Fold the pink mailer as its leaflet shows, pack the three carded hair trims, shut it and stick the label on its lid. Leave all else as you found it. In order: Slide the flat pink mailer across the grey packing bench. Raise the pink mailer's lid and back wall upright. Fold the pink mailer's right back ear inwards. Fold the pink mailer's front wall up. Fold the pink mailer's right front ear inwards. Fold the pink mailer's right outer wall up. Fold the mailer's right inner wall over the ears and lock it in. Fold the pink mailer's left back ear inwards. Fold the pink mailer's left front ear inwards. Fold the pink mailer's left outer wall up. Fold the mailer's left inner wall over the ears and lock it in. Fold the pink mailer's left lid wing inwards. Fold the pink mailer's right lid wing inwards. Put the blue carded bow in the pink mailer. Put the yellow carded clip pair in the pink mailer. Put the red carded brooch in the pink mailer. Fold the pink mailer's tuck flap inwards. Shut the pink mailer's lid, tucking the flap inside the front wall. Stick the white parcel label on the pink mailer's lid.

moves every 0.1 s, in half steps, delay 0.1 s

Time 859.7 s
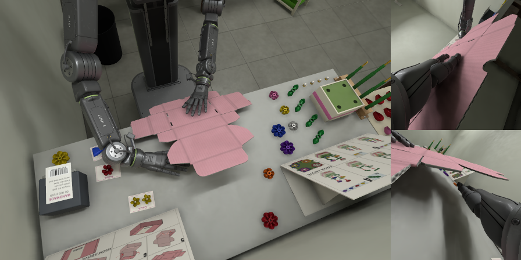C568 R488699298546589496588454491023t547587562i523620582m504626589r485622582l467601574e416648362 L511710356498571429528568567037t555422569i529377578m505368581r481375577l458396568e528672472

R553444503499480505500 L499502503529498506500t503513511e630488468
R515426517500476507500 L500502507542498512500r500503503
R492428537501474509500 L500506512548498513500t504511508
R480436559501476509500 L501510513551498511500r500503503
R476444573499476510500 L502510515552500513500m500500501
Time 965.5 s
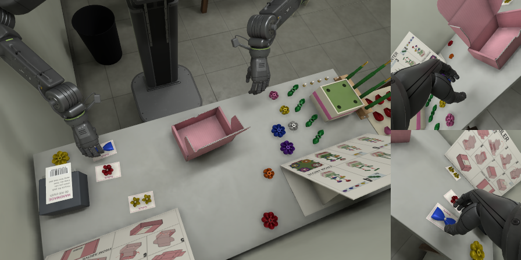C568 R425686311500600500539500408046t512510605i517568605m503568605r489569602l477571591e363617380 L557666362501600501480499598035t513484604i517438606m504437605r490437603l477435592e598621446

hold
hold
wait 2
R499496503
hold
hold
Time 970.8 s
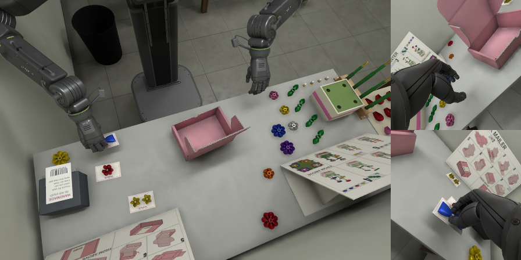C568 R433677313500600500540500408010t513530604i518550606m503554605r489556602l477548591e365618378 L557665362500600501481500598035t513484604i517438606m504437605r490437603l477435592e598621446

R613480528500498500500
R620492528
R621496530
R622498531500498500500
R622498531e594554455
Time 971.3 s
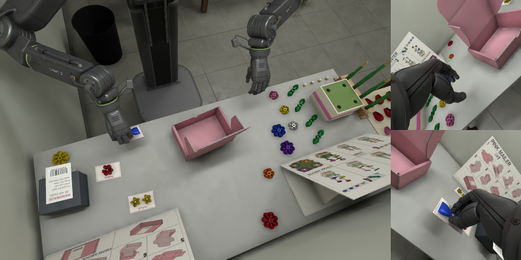C568 R454673317500600500541500409009t513530604i518550606m503554605r489556602l477548591e375628371 L557666362500600501481499598035t513484604i517438606m504437605r490437603l477435592e598621446

R621498534e594532447
R620498535499498498500e593506441
R616498542t501511496i499490496r501499500e592488440
R614498545e596474439
R612500546e601470443
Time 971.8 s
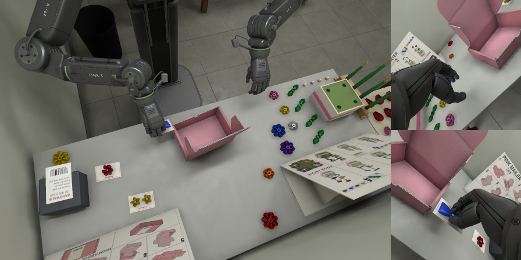C568 R480673324500600500542500409009t513530604i518550606m503554605r489556602l477548591e395635360 L558666362500600501481499598035t513484604i517438606m504437605r490437603l477435592e598621446

R612500542500498500500e607462445
R606504529t502512496i499492497e607460454
R603506515e605456462
R598508504e603454470
R596510496e603454477
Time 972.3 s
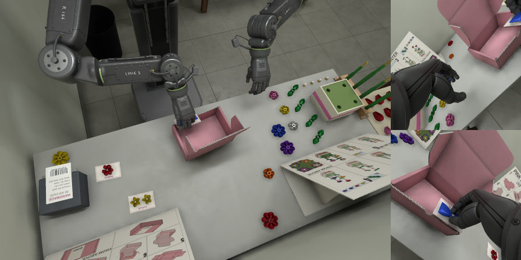C568 R503674332500600500542500409009t512530604i518549605m503553605r490556602l477548591e417627349 L558666362500600501481500598035t513484604i517438606m504437605r490437603l477435592e598621446

R595510494e606454485
R591508492e599458494
R564504494e572468499
Rt503512496
R507500500
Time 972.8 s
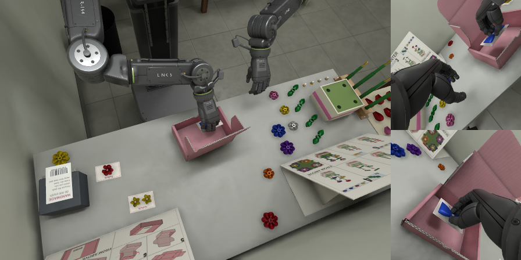C568 R523676330500600500543500409009t512530604i518549605m503553605r490556602l477548591e437618346 L558666362500600501481500598035t513484604i517438606m504437605r490437603l477435592e598621446

hold
hold
hold
hold
hold
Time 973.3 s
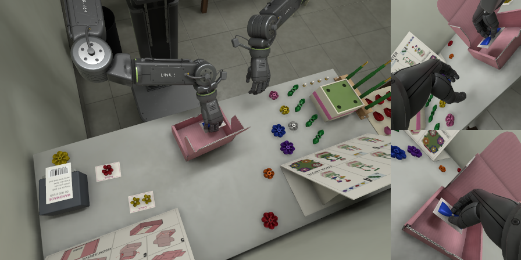C568 R524676330500600500543500410008t513530604i518549605m503553605r490556602l477548591e439617346 L558666362500600501481500598035t513484604i517438606m504437605r490437603l477435592e598621446

R496498500
hold
hold
hold
R498520504
R498544504500498500500
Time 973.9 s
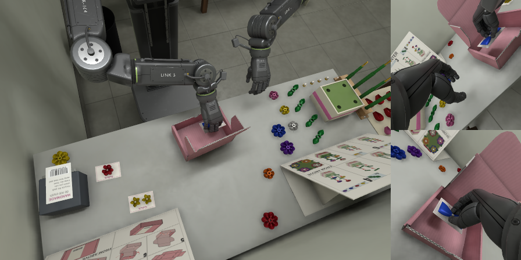C568 R524676330500600500543500410008t513530604i518549605m503553605r490556602l477548591e438617346 L558666362500600501481500598035t513484604i517438606m504437605r490437603l477435592e598621446

R501566506
R504574507
R509568506e519534516
R510556508e523526514
R507540508
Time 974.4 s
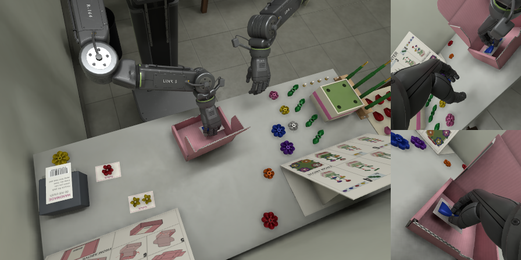C568 R525690331500600500543500410008t513530604i518549605m503553605r490556602l477548591e442625349 L558666362500600501481500598035t513484604i517438606m504437605r490437603l477435592e598621446

R505526504
R499518503
R498516501t502509497i499494498
Rt501503499i500498499m500499500
R498504501t500499500i500501500m500501500r500501500
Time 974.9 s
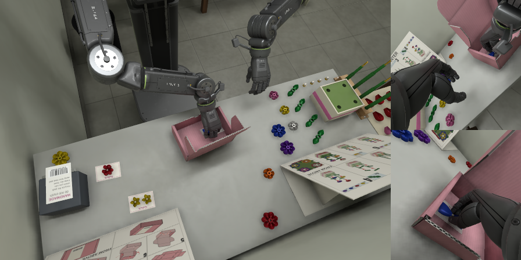C568 R526695331500600500543500410008t513530604i518549605m503553605r490556602l477548591e443627350 L558666362500600501481500598035t513484604i517438606m504437605r490437603l477435592e598621446

Rt500499500i500501500m500502500r500502500l500502500
Rt500498500i500502500m500503500r500503500l500503500
Rt500498500i500503500m500503500r500503500l500504500
Rt500493500i500507500m500506500r500506500l500507500
Rt500486500i500513500m500509500r500509500l499513500
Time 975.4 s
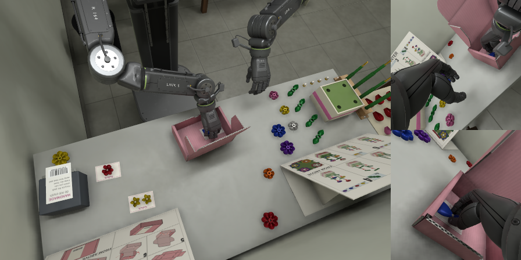C568 R526696331500600500543500410014t513528604i517552605m503556605r490559602l477551591e443627350 L558666362500600501481500598035t513484604i517438606m504437605r490437603l477435592e598621446

Rt500485500i500514500m500507501r500507500l499512500
Rt500486500i500512500m500503501r500502500l500509500
Rt500494500r500498500
Rt500501500i500501500m500499500r500497500
Rt500504500i500496500
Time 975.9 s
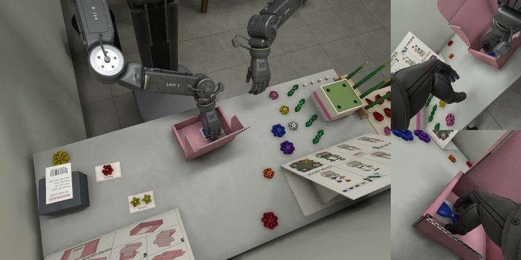C568 R526696331500600500543500410041t513512604i518568605m503563605r490564602l477565592e443627350 L558666362500600501481500598035t513484604i517438606m504437605r490437603l477435592e598621446

Ri500495500m500499500
hold
Ri500498500
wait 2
R498480501
R496458500
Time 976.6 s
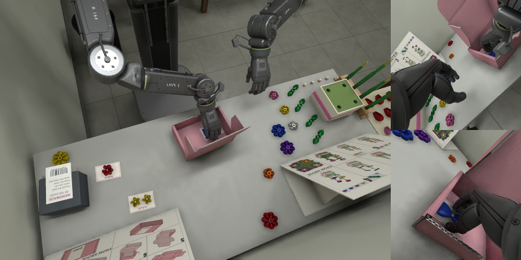C568 R526696331500600500543500410035t513515604i517563605m503562605r490564602l477565592e443627350 L558666362500600501481500598035t513484604i517438606m504437605r490437603l477435592e598621446

R482426501
R464408503t500497500i500503500m500504500r500503500l500504500e458450474
R444400504500498500500t500496500i500505500m500505500r500505500l500505500e438446472
R426408505500494500500e424432471
R405434506500490500500e406430475
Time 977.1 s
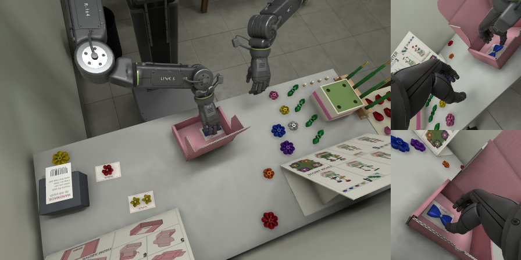C568 R522682332500600500544500410039t513513604i517565605m503565605r490566602l476568592e437620346 L558666362500600501481500598035t513484604i517438606m504437605r490437603l477435592e598621446

R388462505500486500500m500501500e388442486
R376484500503488501500
R373492491
R375496475503506501500
R381498458501516502500e401484522
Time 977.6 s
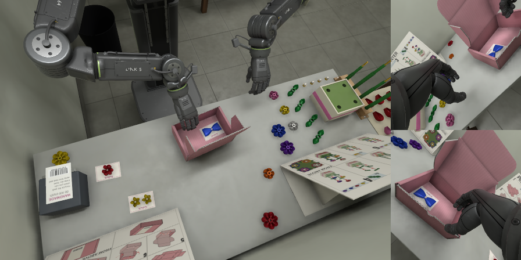C568 R500673332501600500550499414044t513511604i517568605m503567605r490568602l477570592e414610344 L558666362500600500481500598035t513484604i517438606m504437605r490437603l477435592e598621447

R393500439501522502500e418488524
R408502422501524502500e436496522
R432504403500520500500e460498515
R452506391498516501500
R468506381498512501500
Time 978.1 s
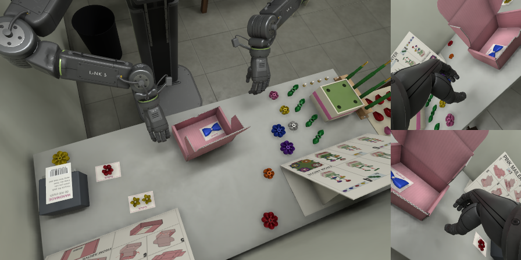C568 R478674316501600501537500407044t513511604i517568605m503567605r490568602l477570592e396608349 L558666362500600501481500598035t513484604i517438606m504437605r490437603l477435592e598621446

R476504379498512501500
R477506378500510500500
R478506380499510498500e540500485
R477506378497510499500e547502485
R478506380497512499500e558504484
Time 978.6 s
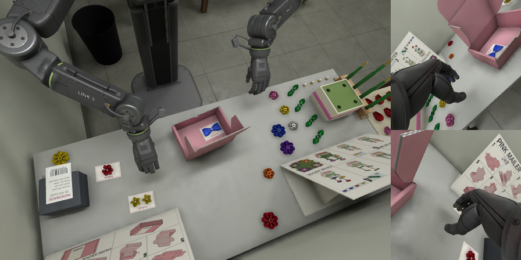C568 R473675293500600501531501405044t513511604i517568605m503568605r490568602l477570592e400608347 L558666362500600501481500598035t513484604i517438606m504437605r490437603l477435592e598621446

R478512382498510501500
R480522393498510501500
R487542424
R494556459
R498548485497502499500
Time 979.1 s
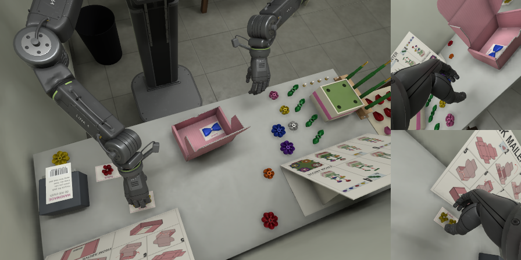C568 R469679270500600501524501403044t513511604i517568605m503568605r490568602l477570592e413611344 L558666362500600501481500598035t513484604i517438606m504437605r490437603l477435592e598620446

R499528498
hold
hold
hold
hold
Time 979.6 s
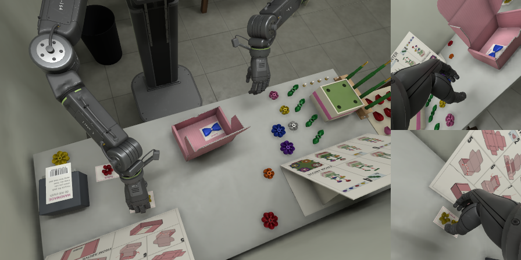C568 R469685268501600500523500403044t513511604i517568605m503568605r490568602l477570592e417615345 L558666362500600501481500598035t513484604i517438606m504437605r490437603l477435592e598620447

hold
R498518501
R499536498
R498548497
R499544498
R497536499
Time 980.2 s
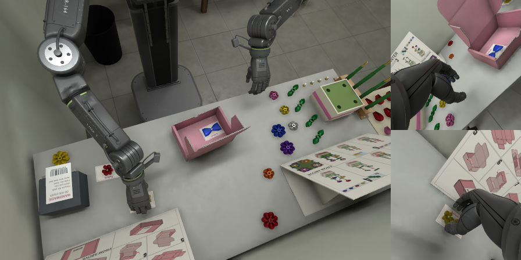C568 R469692267501600501523500403044t513511604i517568605m503568605r490568602l477570592e421619345 L558666362500600501481500598035t513484604i517438606m504437605r490437603l477435592e598620446

R499528503498498501500
R499518503
R499512503
hold
hold
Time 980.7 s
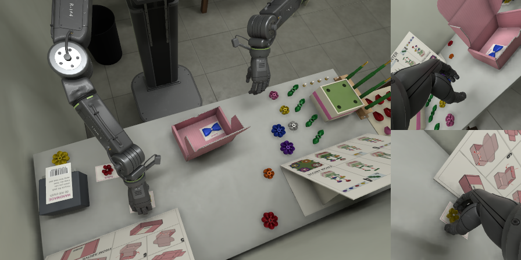C568 R469696267500600500524500403044t513511604i517568605m503567605r490568602l477570592e423622346 L558666362500600501481500598035t513484604i517438606m504437605r490437603l477435592e598620446

hold
Rt500503500i500497500m500497500r500497500l500497500
Rt500505500i500495500m500495500r500495500l500494500
hold
Rt500504500i500495500m500495500r500495500l500494500
Rt500504500i500496500m500495500r500495500l500494500
Ri500496500m500495500l500494500
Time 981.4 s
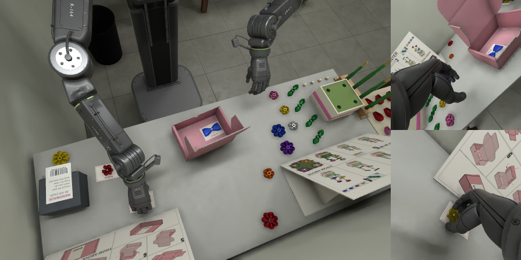C568 R469696267500600500524500403033t513516604i517562605m503562605r490563602l476563592e423622346 L558666362500600501481500598035t513484604i517438606m504437605r490437603l477435592e598620446

Rt500503500i500496500m500495500r499496500l500495500
Rt499504500i500496500m500495500r499496500l501495500
Ri500496500m500501500r500496500l501495500
Rt500499500i500496500m500501500r500496500l500495500
Ri500496500r500496500l500495500
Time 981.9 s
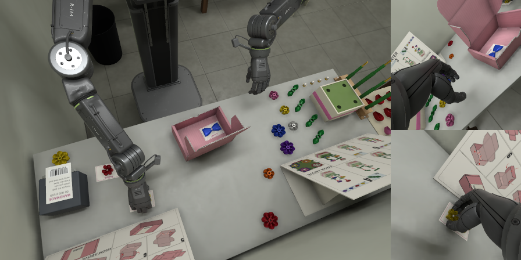C568 R469696267500600500524500403025t513520604i517557605m503558606r489557602l477555592e423622346 L558666362500600501481500598035t513484604i517438606m504437605r490437603l477435592e598620446

Rt500503500i500499500m500498500r500496500l499500500
Rt500509498i500498499m500497499l500502500
Rt501514497i500495498m500496499
Rt501514497i500494498m500496499
Rt500511498r500498500l500499500
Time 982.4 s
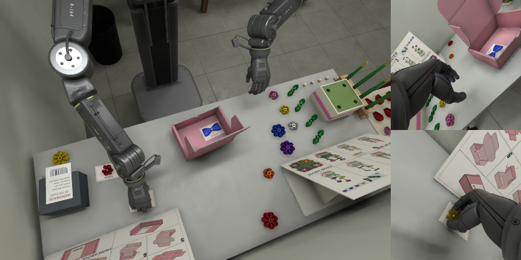C568 R469696267500600500524500403023t513521604i518555605m503558605r489552602l477554592e423622346 L558666362500600501481500598035t513484604i517438606m504437605r490437603l477435592e598620446

Rt500508498i500495499
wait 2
R498490504r500498499
R499476505
R500448516e466464490
R503424528e449448489
R505406539t500510498e438438491
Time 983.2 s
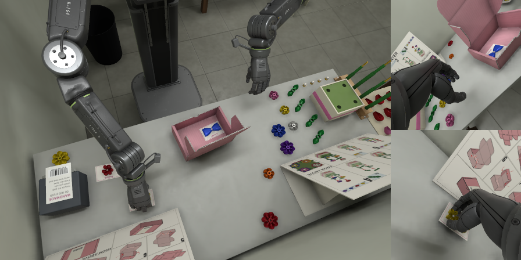C568 R469692268500600500524500403023t513521604i518555605m503557605r489551602l476553592e421620346 L558666362500600501481499598035t513484604i517438606m504437605r490437603l477435592e598620446

R506402548t500511498
R511412564502498499500t500513497i500494498
R513430583502496499500
R517456602502492499500t500514496i499493498m501495498l500499500
R518478615502490499500m501495499
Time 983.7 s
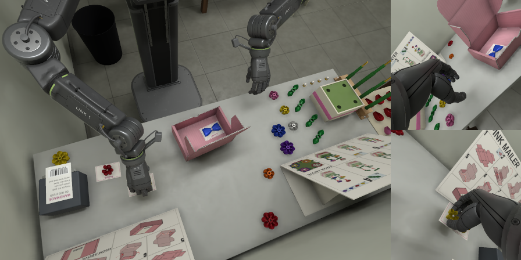C568 R471674280500600499525499403022t513521604i518554605m503557605r489552602l476553592e407609345 L558666362500600501481499598035t513484604i517438606m504437605r490437603l477435592e598621446

R521492623502488499500e459494513
R522498625502488499500e465494512
R522498625503488501500
R522500625503488501500
R528500623501488502500
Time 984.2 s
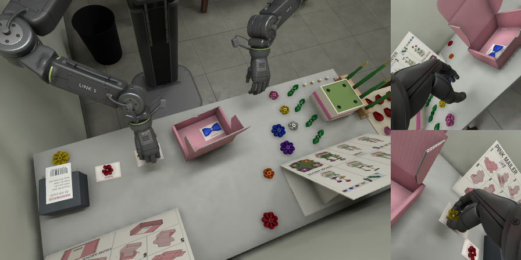C568 R476673307500600500533499406022t513522604i517554605m504557606r489552602l476552592e397607348 L558666362500600501481499598035t513484604i517438606m504437605r490437603l477435592e598621446

R537500618500488500500
R559500605502488499500
R581498587502490499500e565514479
R599500566503492501500e594512473
R606502548501492502500e607512475
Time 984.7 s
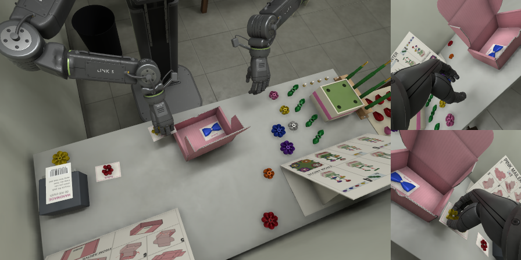C568 R486673326501600500540500408021t513522604i517554605m504557606r489552602l476552592e401610347 L557665362500600501481500598035t513484604i517438606m504437605r490437603l477435592e598621446

R604508521e603514482
R599512498e599518489
R591514477e590514494
R584514468e586514499
R557510475e555512502
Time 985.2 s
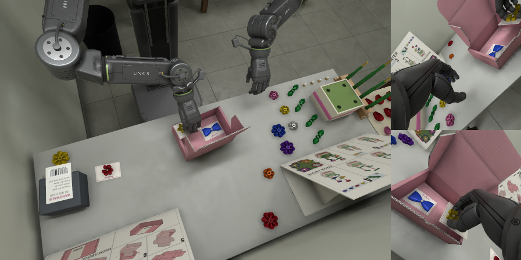C568 R509675327499600501543501410021t513522604i517554605m504557606r489552602l476552592e425613344 L558666362500600501481500598035t513484604i517438606m504437605r490437603l477435592e598621446

R529506487e529504501
Rt499513497m500495498r501497499
hold
R497498499499500498500
hold
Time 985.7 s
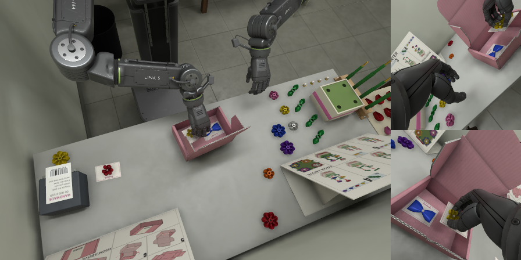C568 R513676325500600500543500410020t511523604i517554605m503557605r490549601l476552592e429613344 L558666362500600501481500598035t513484604i517438606m504437605r490437603l477435592e598621446

R499510498499504498500t502510498i500494499r499501501
R501530495500512500500t502508498i500495499
R500554493500514500500
R496570493r500499500
R491572494t503509498
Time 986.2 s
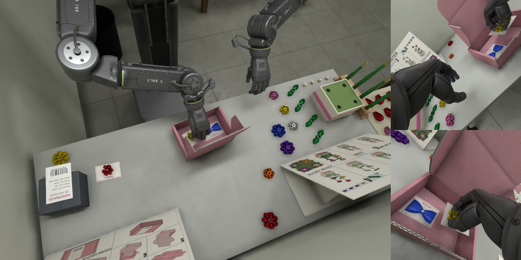C568 R514682324500600500538500407020t511523604i517554605m503557605r490549602l476552592e431616344 L558666362500600501481500598035t513484604i517438606m504437605r490437603l477435592e598621446

R485564495t503510498
R485548495t502509498
R489534497e500512504
R493522500
R496518500
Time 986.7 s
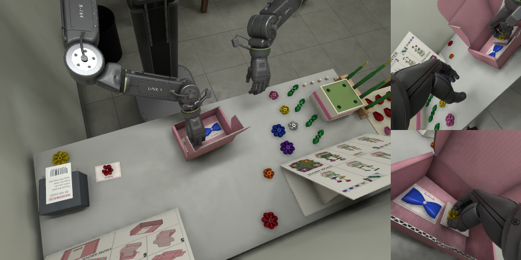C568 R512693323500600500537500407020t512523604i517554605m503557605r490548601l476552592e431623347 L558666362500600501481500598035t513484604i517438606m504437605r490437603l477435592e598621446

R498512501t501504499i500498499m500498499
R498508501t500501500i500499500m500499500
Rt500499500i500501500m500501500r500501500l500501500
Rt500498500i500502500m500502500r500503500l500502500
Rt500498500i500503500m500503500r500504500l500503500
Rt500497500i500503500m500503500r500505501l500504500
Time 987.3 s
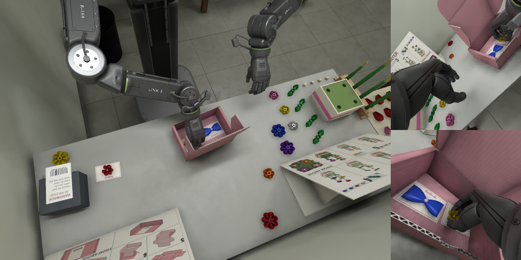C568 R512696323500600500537500407023t512521604i517555605m503558605r490548601l476553592e432624347 L558666362500600500481500598035t513484604i517438606m504437605r490437603l477435592e598621446

Rt500491500i500508500m500508500r500516501l500510500
Rt501490500m500509500r500517501l500511500
Rt501491500i500506500m501508500r500516501l500510500
Rt501497500i500504500m501506500r499507500
Rt500501500i500504500r499501500
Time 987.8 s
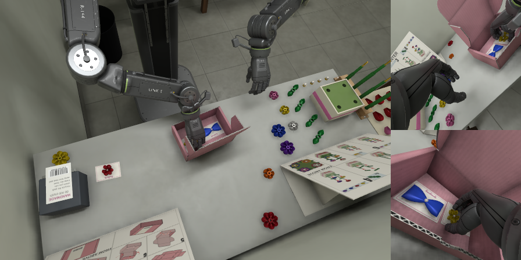C568 R512696323500600500537500407042t513511604i517563605m504568605r490567602l476566592e432624347 L558666362500600501481500598035t513484604i517438606m504437605r490437603l477435592e598621446

Rr499498500
Rt500502500m500501500r500498500
Rm500499500
hold
Ri501500501m499498501
Rm499498501
Rm499498501
Ri500499500m500498500
R498496501m500498500
R498480501m500498500
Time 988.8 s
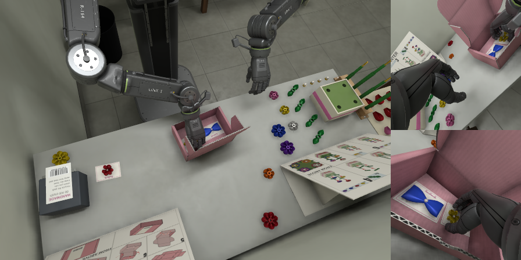C568 R512696323500600500537500407040t513514604i518566606m503567606r489565602l476567592e432624347 L558666362500600501481500598035t513484604i517438606m504437605r490437603l477435592e598621446

R498456504m500498500
R493426511
R484404524t500497500i500503500m500503500r500503500l501503500e474450483
R467398534500494500500t500494500i500505500m500506500r500506500l501504500e455444483
R448406541500486500500e433444487
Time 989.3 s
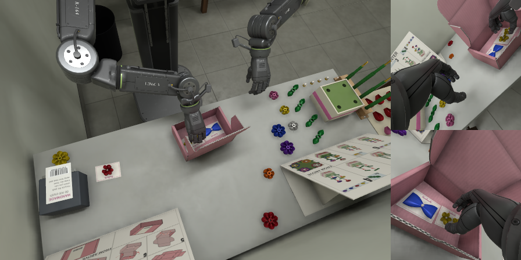C568 R511683325500600500537500407041t513513604i518566606m503566606r489566602l477568592e429619345 L558666362500600501481500598035t513484604i517438606m504437605r490437603l477435592e598621446

R420434537500480500500l500503500e406454496
R396462526500482500500l500502500
R382484499501494502500l500502500
R379496475503508501500
R382500452503516501500
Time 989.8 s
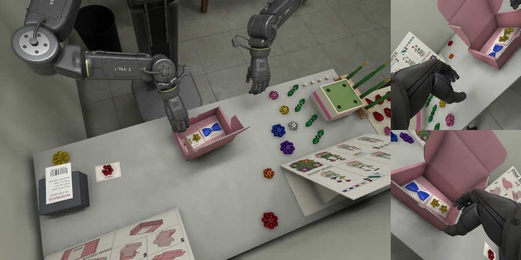C568 R493673329501600499545499411050t513508604i518570606m503571605r489571602l477573592e410610345 L558665362500600500481500598035t513484604i517438606m504437605r490437603l477435592e598621446

R386502443500518500500e409486532
R389504436500516500500e419482533
R391506435500514500500e425480534
R392508434501512502500
R391508433501512502500
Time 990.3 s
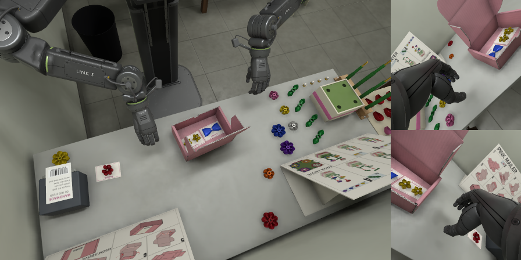C568 R469674317501600500535500406050t513508604i518570606m503571605r489571602l477573592e390607352 L558666362500600501481500598035t513484604i517438606m504437605r490437603l477435592e598621446

R393506432498510501500
R393506432498510501500
R393506432498510501500
R393508432500510500500e468488524
R397514434500510500500
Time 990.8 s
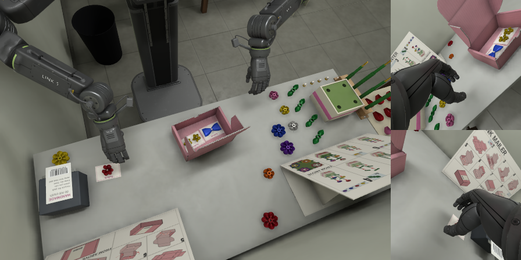C568 R445676301500600500527500404050t513508604i518570606m503571605r489571602l477573592e377605360 L557665362500600501481500598035t513484604i517438606m504437605r490437603l477435592e598621446

R404522439500508500500
R433542459498506501500
R460558477
R486548492
R497528499
